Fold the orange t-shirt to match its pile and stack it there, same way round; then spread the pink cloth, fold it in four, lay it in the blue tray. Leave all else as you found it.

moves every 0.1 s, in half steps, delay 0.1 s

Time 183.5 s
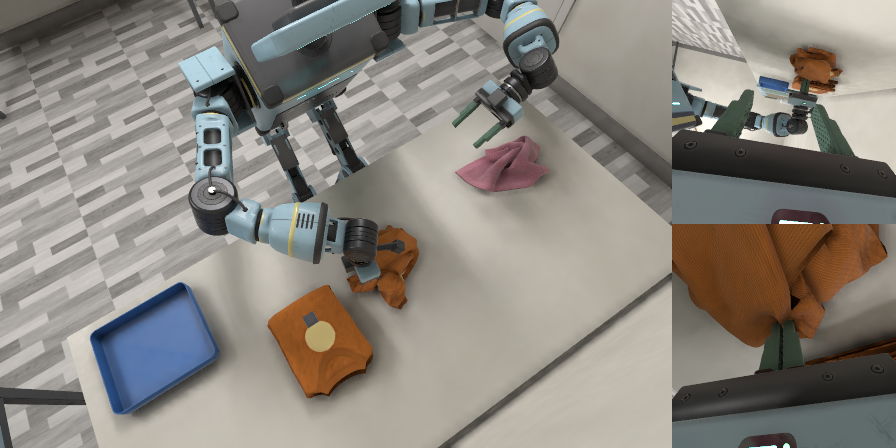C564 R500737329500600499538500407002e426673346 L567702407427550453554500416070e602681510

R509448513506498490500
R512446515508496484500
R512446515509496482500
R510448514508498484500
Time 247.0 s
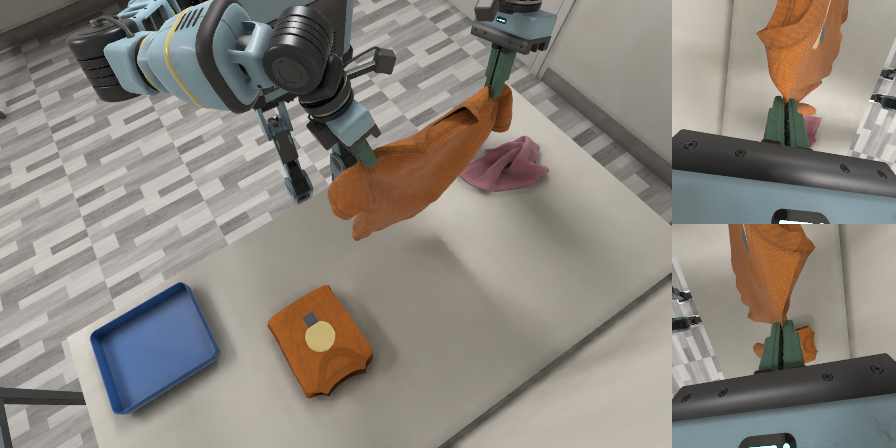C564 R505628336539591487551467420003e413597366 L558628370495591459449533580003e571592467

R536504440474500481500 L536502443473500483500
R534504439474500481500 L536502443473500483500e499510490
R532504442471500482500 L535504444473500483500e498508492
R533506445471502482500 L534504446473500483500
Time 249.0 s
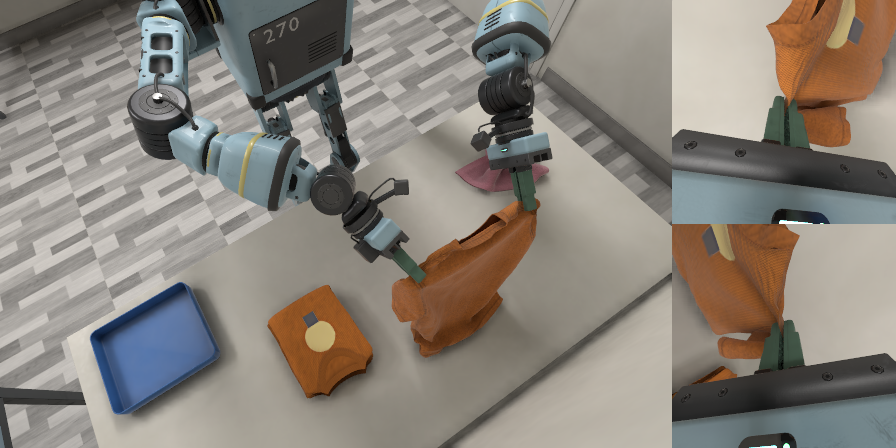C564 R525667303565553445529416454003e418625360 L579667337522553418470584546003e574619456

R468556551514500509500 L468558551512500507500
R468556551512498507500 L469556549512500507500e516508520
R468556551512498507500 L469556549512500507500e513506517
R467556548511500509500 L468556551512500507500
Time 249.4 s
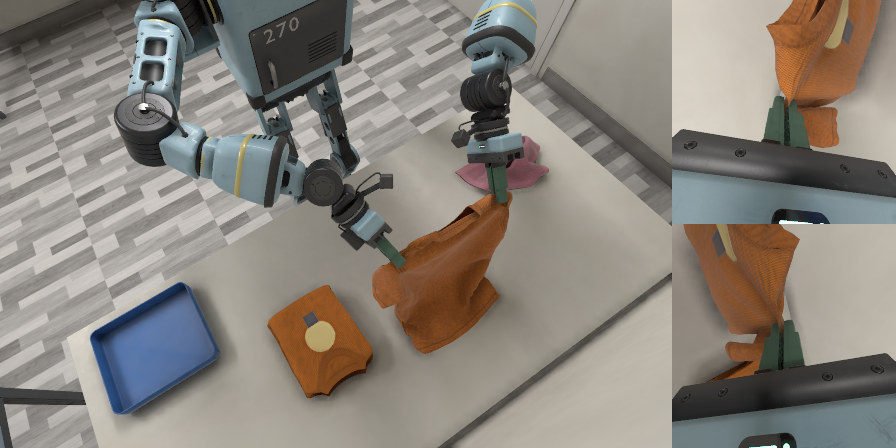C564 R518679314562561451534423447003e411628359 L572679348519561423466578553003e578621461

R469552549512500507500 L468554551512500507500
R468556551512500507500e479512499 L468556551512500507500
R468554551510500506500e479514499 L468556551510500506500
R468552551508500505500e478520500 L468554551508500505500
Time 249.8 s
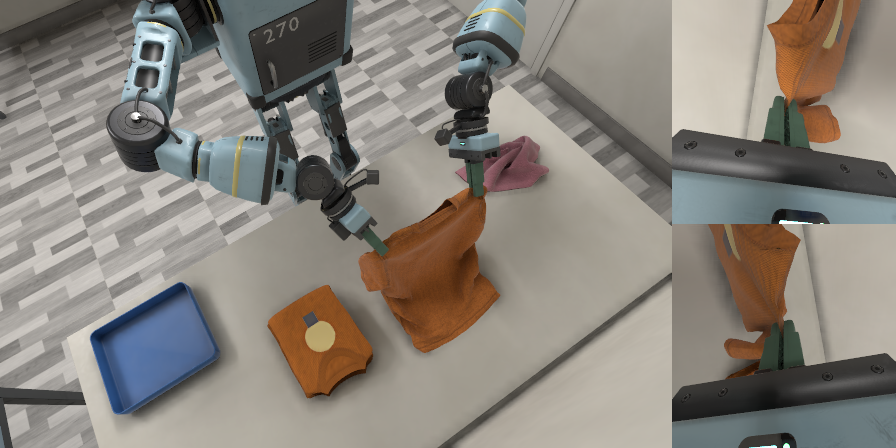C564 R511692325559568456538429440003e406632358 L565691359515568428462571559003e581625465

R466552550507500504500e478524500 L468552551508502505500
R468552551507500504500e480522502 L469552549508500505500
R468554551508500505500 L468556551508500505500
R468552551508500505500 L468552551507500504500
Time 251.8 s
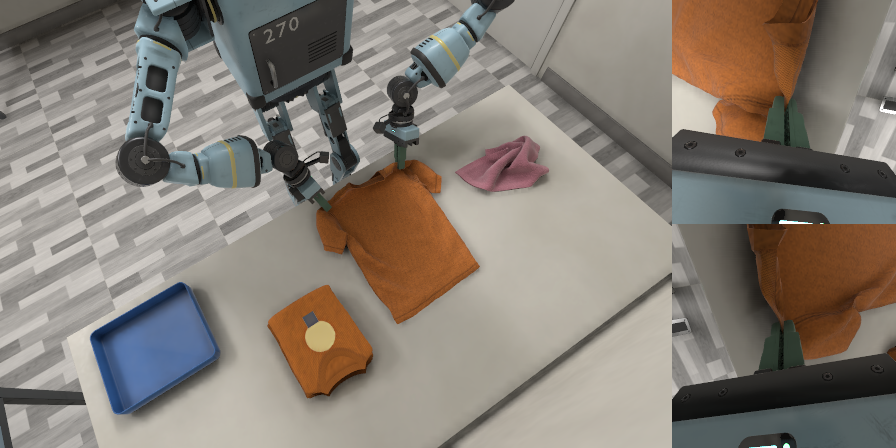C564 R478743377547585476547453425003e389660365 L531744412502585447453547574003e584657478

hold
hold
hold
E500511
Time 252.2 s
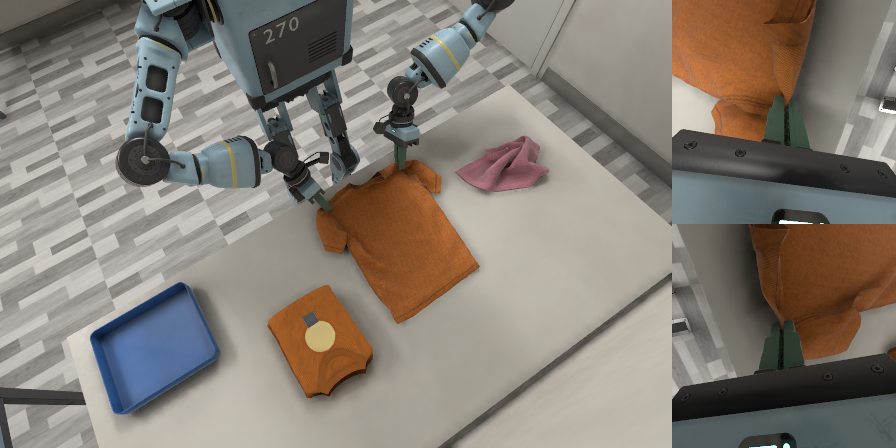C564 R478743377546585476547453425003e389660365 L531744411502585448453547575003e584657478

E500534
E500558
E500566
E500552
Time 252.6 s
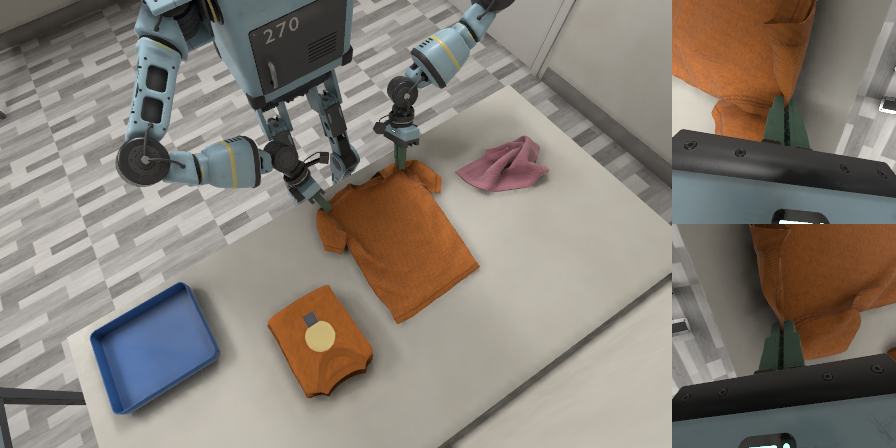C564 R478743377546585476547453425003e389660365 L531744411502585448453547575003e584657478

hold
hold
hold
hold
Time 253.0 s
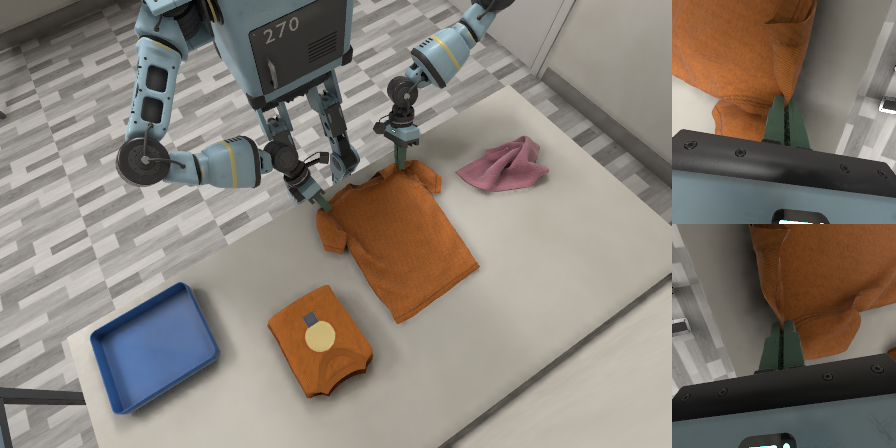C564 R478743377546585476547453425003e389660365 L531744411502585448453547575003e584657478

hold
hold
R495502508500500500518 L495502508500500500517
R488504519 L488504519
R486502522502500501500 L485502524
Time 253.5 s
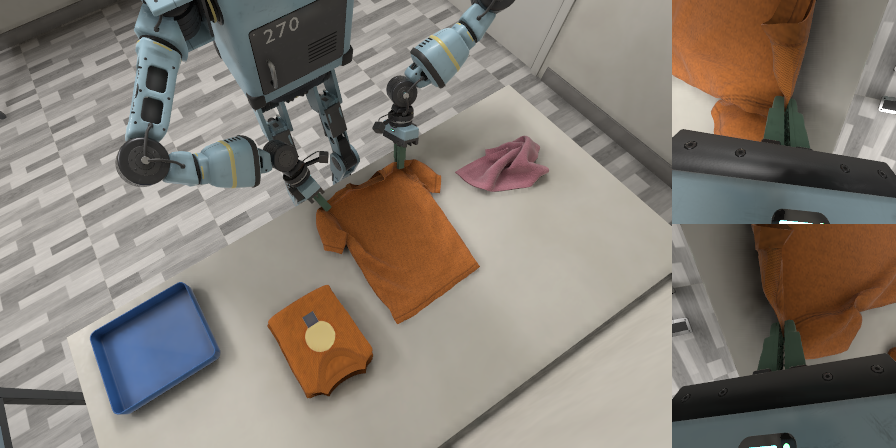C564 R477744378546585476547453425011e389661365 L531744413502585448453547575010e584657479

R486498522 L486498522502500501500
R486498522503500502500 L487496520503500502500
R486496522 L486496522503500502500
R485496519502500504500 L486496522503500502500
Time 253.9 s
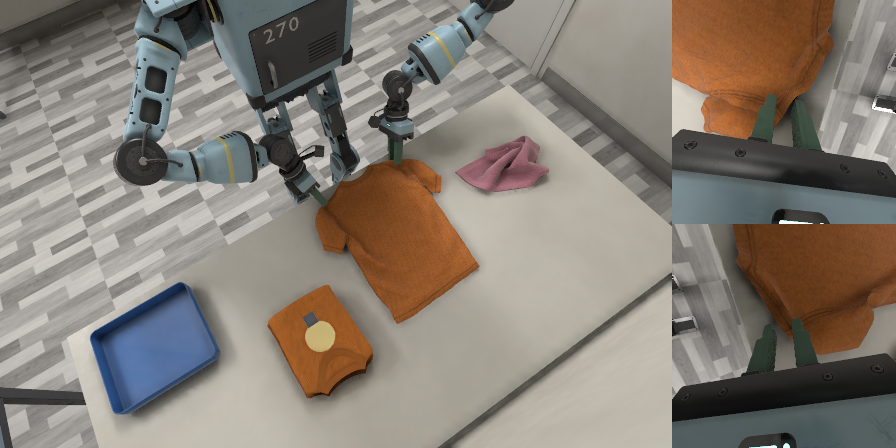C564 R474743383546586477548455425021e387662366 L527744417501586449452545575020e584659480

R487496520 L487496520
R493496512502500501500 L493498512502500501500
R497498505
L500500500
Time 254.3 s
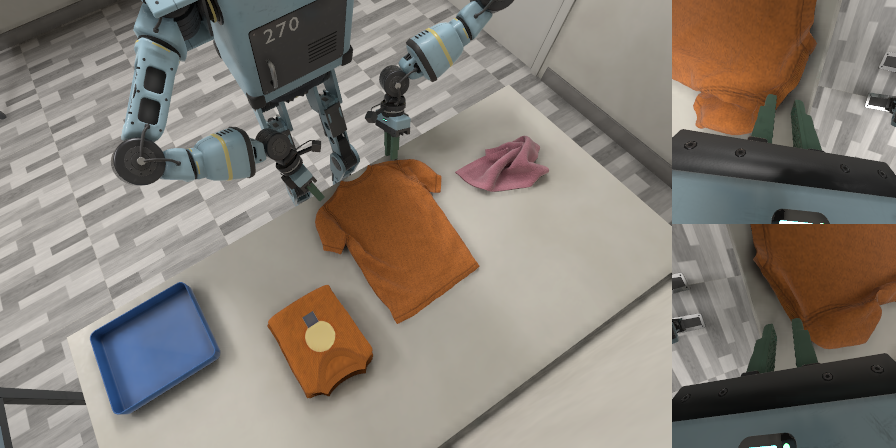C564 R471743387544587478548456424021e386662366 L525743421500587450452544576020e584659482

hold
R500496500502500501520 L499494502502500501520
R495472504505500503500e499474490 L498470506505500503500e509472494
R490446505508498505500e495454485 L501446510510498504500
R485446493508494510500 L514446511513494506500
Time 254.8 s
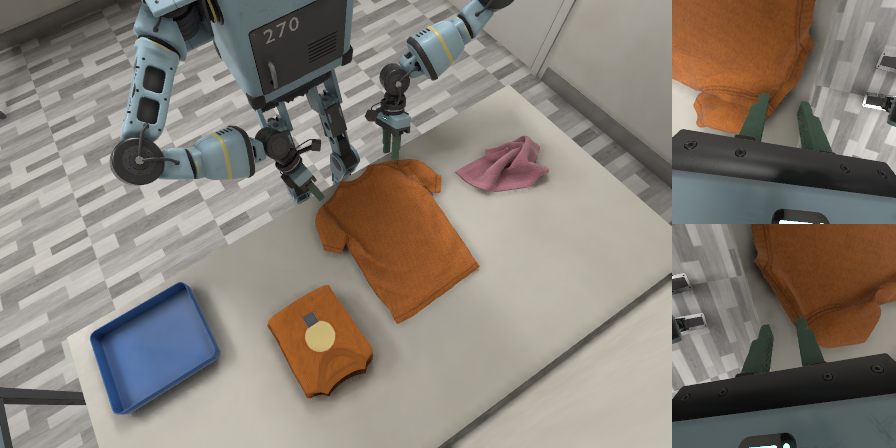C564 R471740387543588480549458423036e386660365 L525740422499588452451542577040e585657481

R484458480506490513500 L528458508515490507500
R483468475505486515500 L536468504516484505500
R482472469504484517500 L541472502517478503500
R481474467503482518500 L543472503519478503500
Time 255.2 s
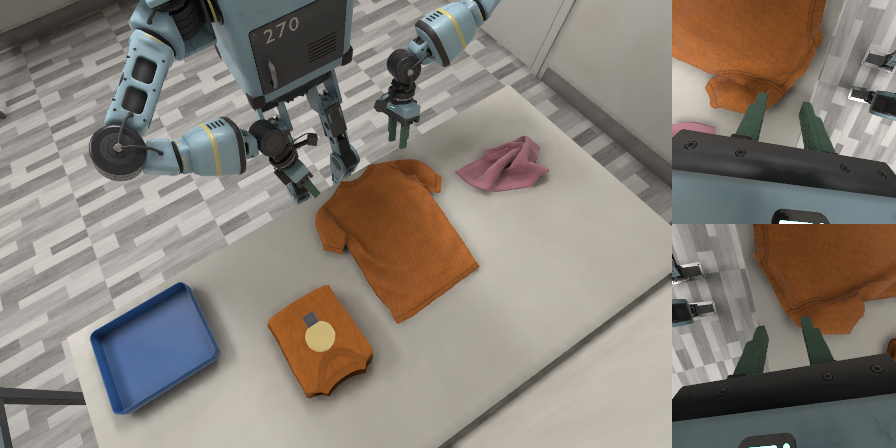C564 R468730384536592487557467425041e383648363 L530730424499592461444531576040e589646483

R480472464503480518500 L544470505519478503500
R480470461503480518500 L547470504517478503500
R478470460503482518500e502452497 L550470503518478505500
R478470460503482518500 L550468503518478505500
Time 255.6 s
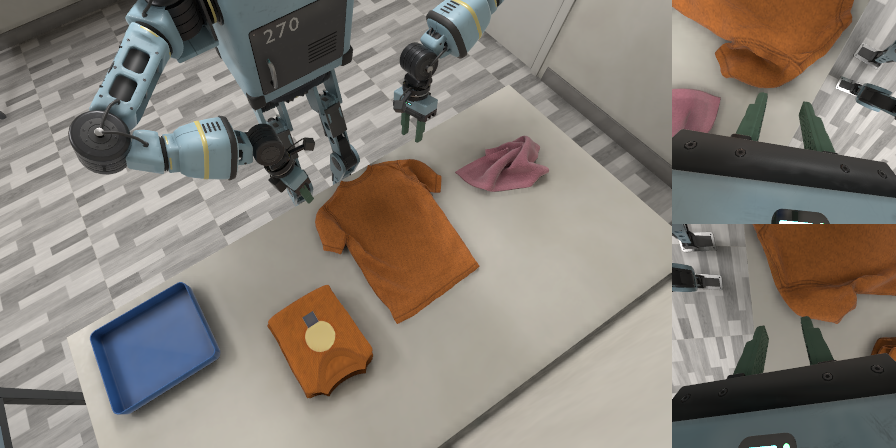C564 R463724376525597493571477434041e382638361 L540724425502597474430520569040e591639486

R478468460503482518500 L547468504518478505500
R478468460503480518500 L549470505519478503500
R479470458503480518500 L549470505518478502500
R479470458503482518500 L547468504517478503500e500474507
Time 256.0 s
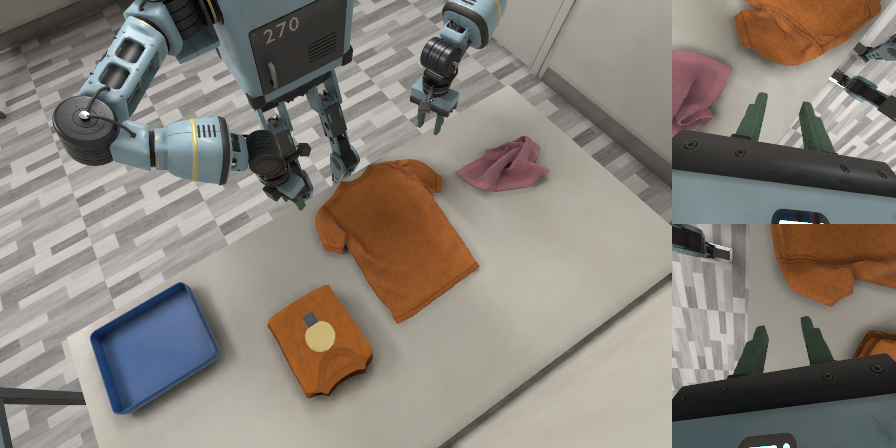C564 R458716367512599498582489444041e382629361 L551717426501599489419508558040e592632489

R481470462501482517500 L544470502517480503500
R489480476501488510500 L528482501511486502500
R495496492
hold
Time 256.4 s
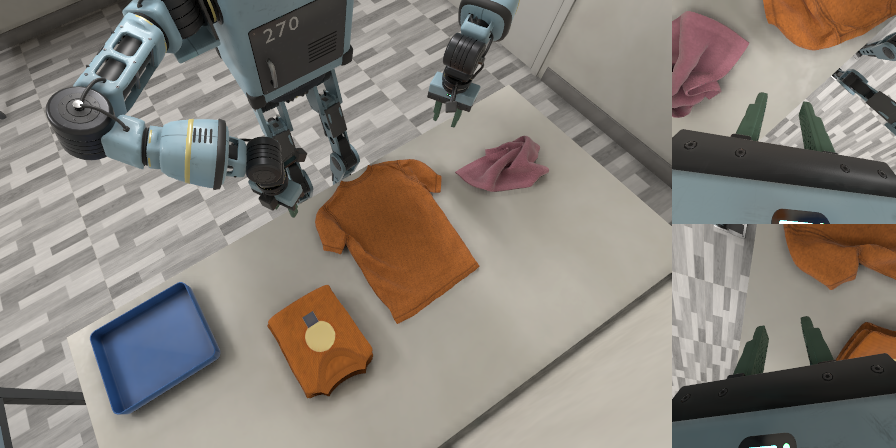C564 R454711360501600500589500454041e383625361 L559711426500600500411500546040e592628491

L500498500
hold
hold
E500494
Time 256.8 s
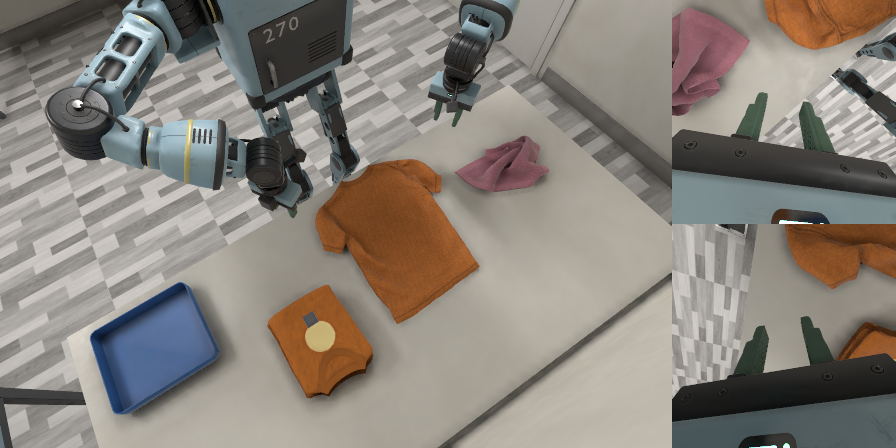C564 R454711359500600500589500454041e383625361 L560711427500600500411500546040e592628491

E500481
E500470
E500472
hold
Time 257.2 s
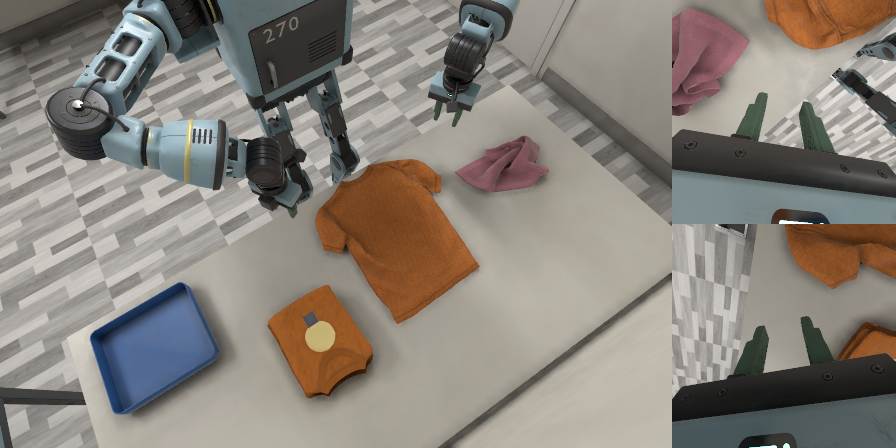C564 R454711359500600500589500454041e383625361 L560711427500600500411500546040e592628491

hold
hold
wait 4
R500498500
Re500500496 L500498500e503502499
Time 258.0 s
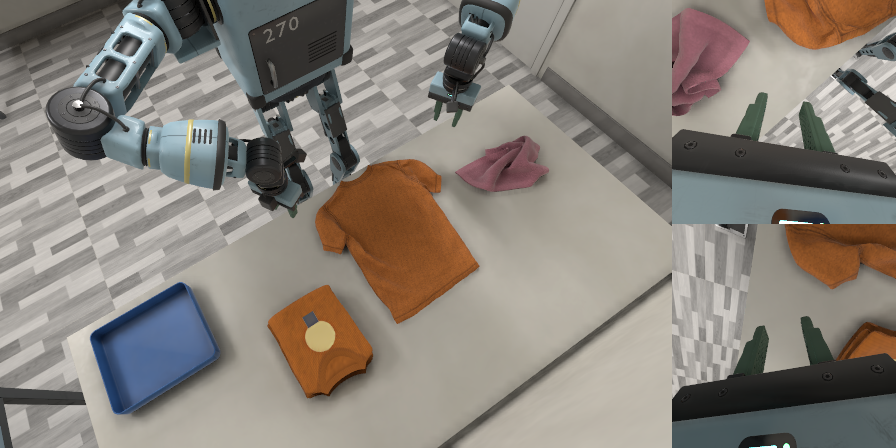C564 R454711359500600500589500454041e383625361 L560711427500600500411500546040e592628491

R500498500 Le507506500
Re495510492 Le509512501
R501494498e493512493 L501494498e510512504
Re494516491 Le511516502
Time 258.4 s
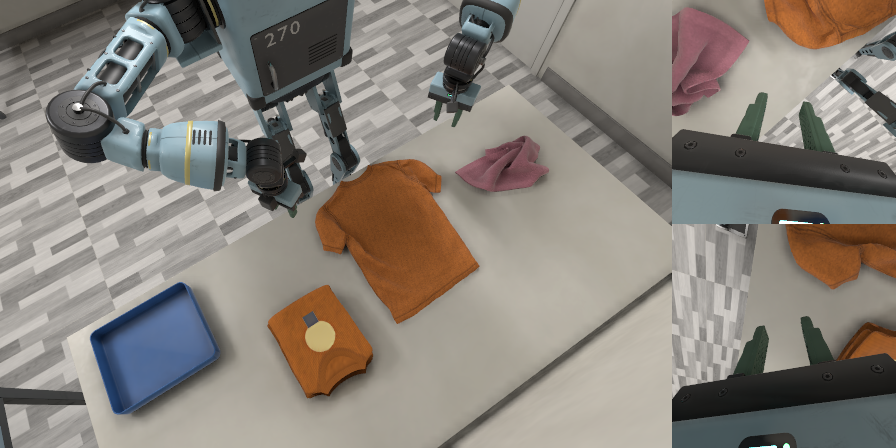C564 R454711360500600501589500454041e383626360 L560711427500600500411500546040e593630491

R500498500499500502500e492522490 Le513522501
Re491526492 L501496498e512524503
Re491526492 Le512526503
R498496499e490526494 Le512528503
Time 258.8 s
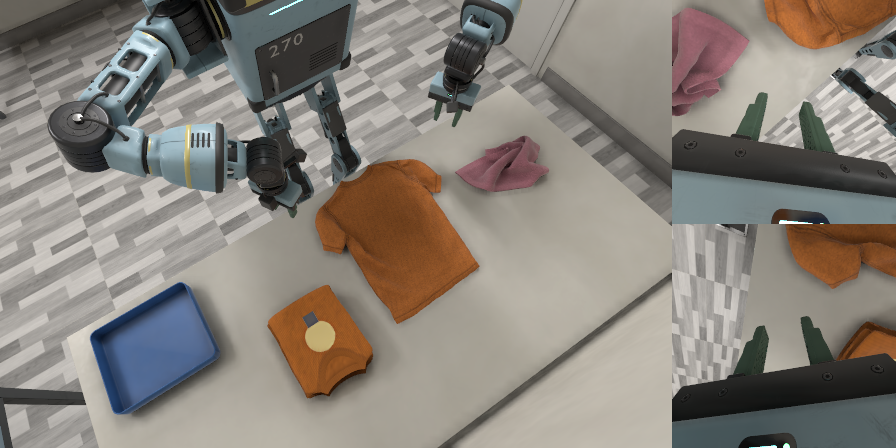C564 R454711360500600500589500454041e381631358 L560711427500600500411500546040e596634491

R498500499e490532494 Le512532500
Re492532495 Le511528502
Re492534495 Le509532501
Re493534496 Le507534500
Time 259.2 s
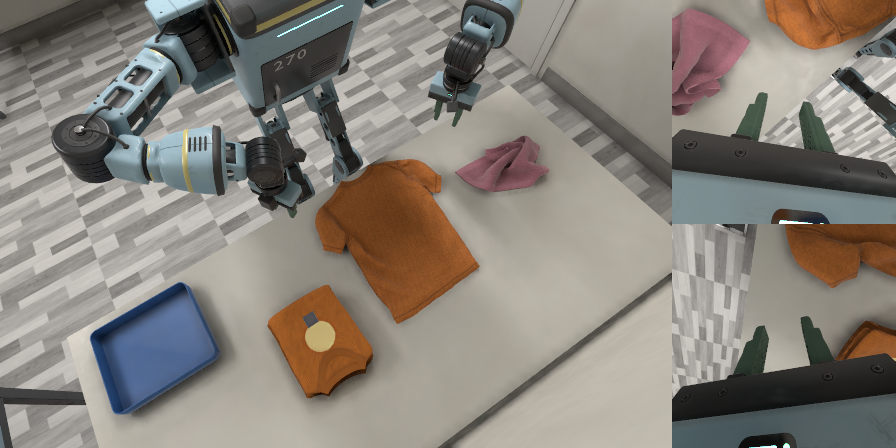C564 R454710359500600500589500454041e379638357 L560710427500600500411500546040e598641492

R500498500e493534496 Le506532499
R498500499e495534497 L500500500e507532500
Re497532498 Le504532500
Re499532497 Le503532499
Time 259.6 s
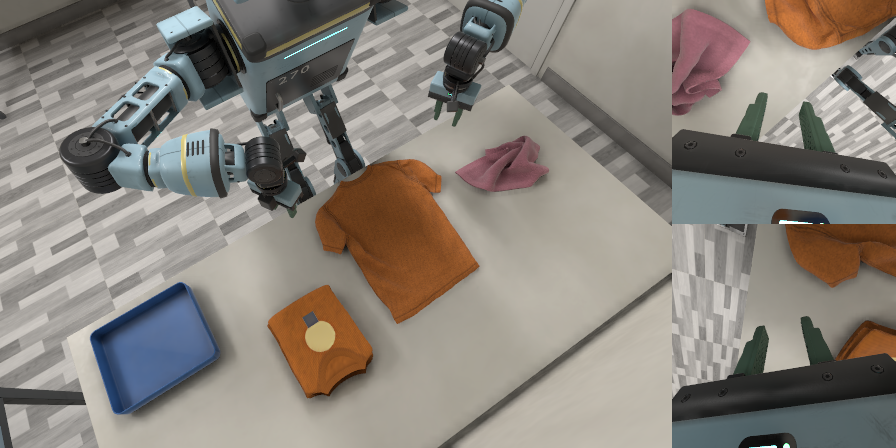C564 R454710360500600500589500453041e378646356 L560710427500600500411500546040e600648492

R500500500e499530497 L500500500e501530498
Re501526498 Le501526498
R501502498e501526498 L500502500e501524498
Re501528498 Le501526498
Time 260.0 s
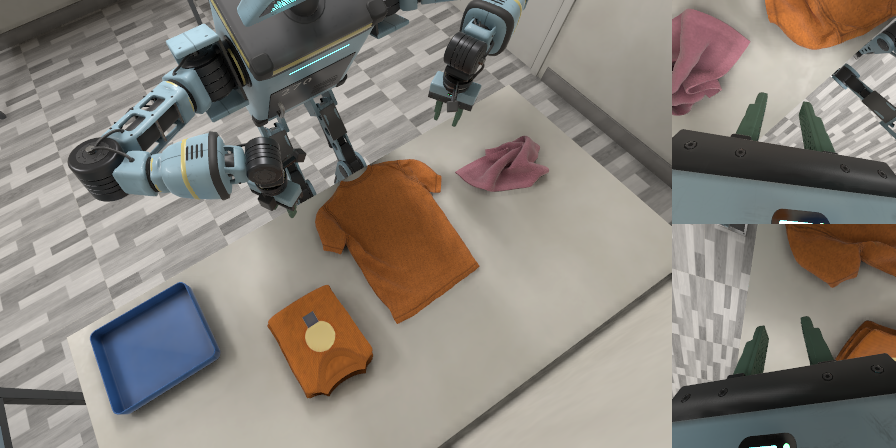C564 R454710360500600500589500454041e377652355 L560710427500600500411500546040e600655492

Re501528498 Le501528498
R498500499e501526498 Le499526497
R498502499e501524498 Le499524497
Re503520499 L500502500e500518496
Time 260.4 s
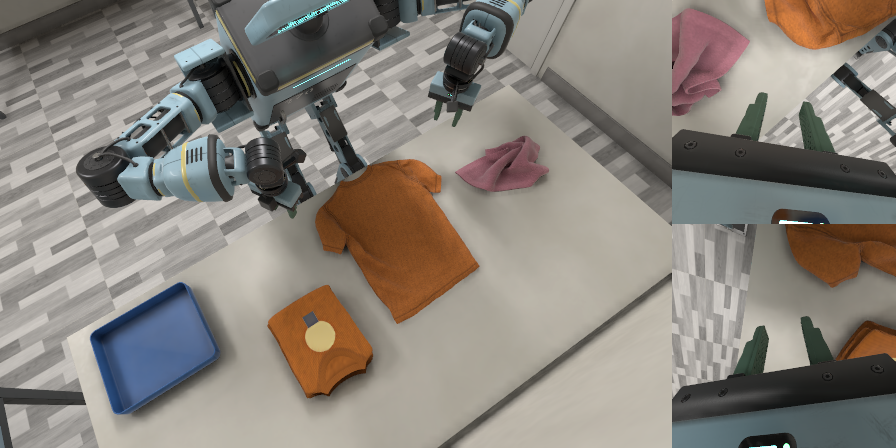C564 R454710359500600500588500453041e377658355 L560710427500600500411500546040e601661492

Re503516499 Le500514496
Re503512499 Le499512497
Re503510499 Le499510497
R500502500e503508499 Le499508497
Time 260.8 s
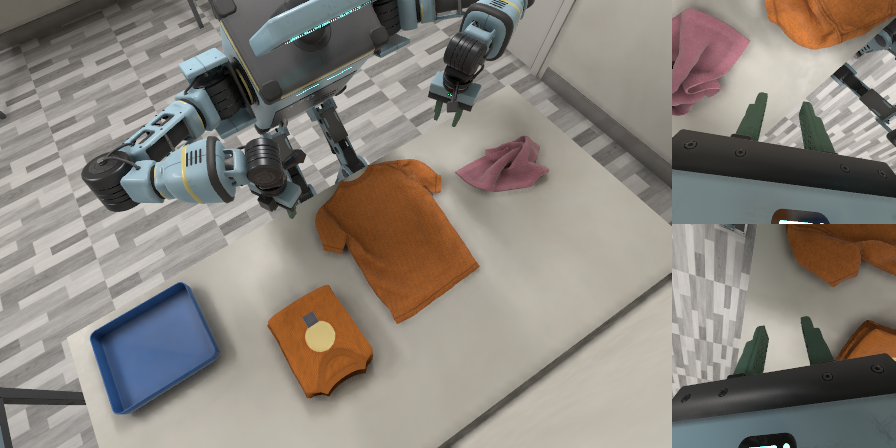C564 R454710359500600501588500453041e377662355 L560711427500600500411500546040e601664491

L500502500
hold
hold
hold
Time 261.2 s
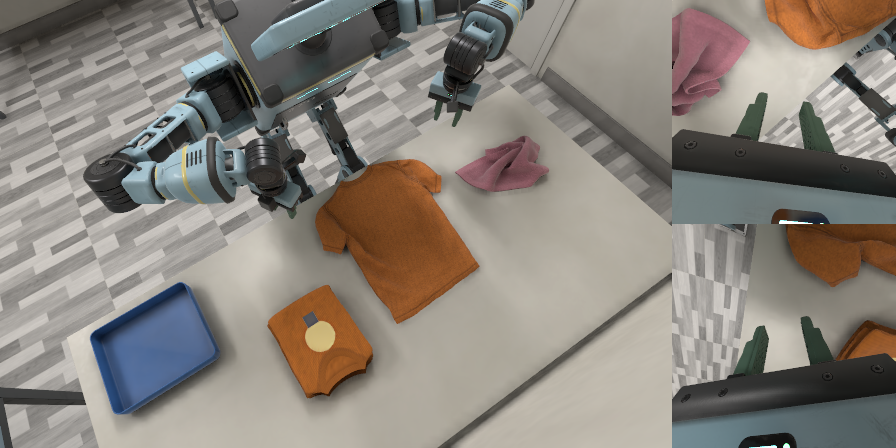C564 R454710359500600500588500453041e377663355 L560711427500600500411500546040e601665491

R531508518501486498505 L512510463498488499496
R564514533500472496500 L523516427494474498500
R578516538502468494500 L526520415491470499500
R575514538503470492500e569490480 L526520415489470498500e491498451
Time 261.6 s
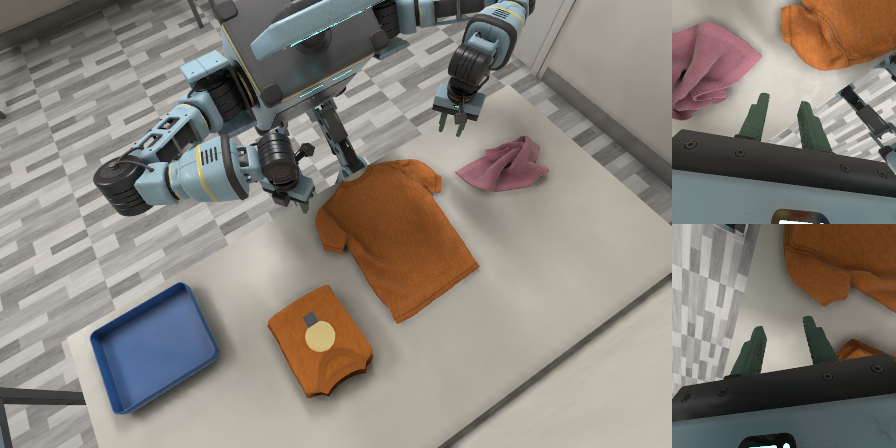C564 R463712364502600501594498466046e384662352 L563713416501600497406502535036e600665486

R572512539503470492500e569490485 L525518416490470496500
R572512539503470492500e572494487 L525516416490470496500
R572514539503470492500 L525518416489468498500
R572514539501470491500 L526518417489468498500
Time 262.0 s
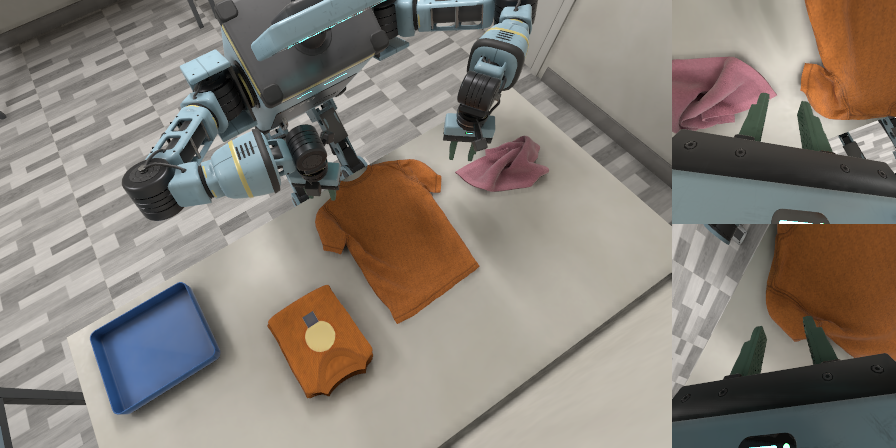C564 R480715373507600504599494488046e400660349 L568716398504599491401505512036e598665475

R572514539503470492500 L525518419490470496500
R572514539503470492500e572506498 L523518420490470496500
R571516541503470492500e573506504 L520520423489470498500e479502447
R570516542500470493500e575512505 L517520428489472498500
